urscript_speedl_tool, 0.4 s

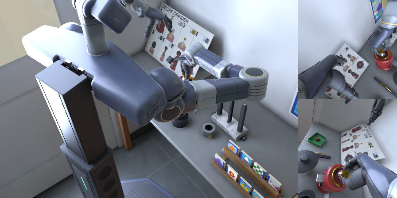R 90 1023 1131, 0 100 -1, -13 1 99, 16, tips 14 28 124, 25 60 126, 6 59 125, -10 42 57, -22 41 51. L -29 888 1281, 0 100 0, -97 0 -26, 96, tips 15 12 123, 21 -106 124, 4 -106 125, -13 -107 122, -28 -104 102. Base. Camera 1981, -6 72 69, 100 8 0

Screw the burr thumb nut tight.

speedl(in_tool([0.000, 0.001, 0.000, 0.02, 0.01, 1.64]), a=5) # right
rq_move(250) # right
set_thumb([0.000, 0.000, 0.000]) # right
set_index([0.000, 0.000, 0.000]) # right
set_middle([0.000, 0.000, 0.000]) # right
set_ring([0.000, 0.000, 0.000]) # right
set_little([-0.002, 0.004, -0.001]) # right
speedl(in_tool([0.001, 0.000, 0.000, 0.00, 0.00, 0.00]), a=5) # left
rq_move(0) # left
set_thumb([0.000, 0.000, 0.000]) # left
set_index([0.000, 0.000, 0.000]) # left
set_middle([0.000, 0.000, 0.000]) # left
set_ring([0.000, 0.000, 0.000]) # left
set_little([0.000, 0.000, 0.000]) # left
set_base([0.000, 0.000, 0.000])
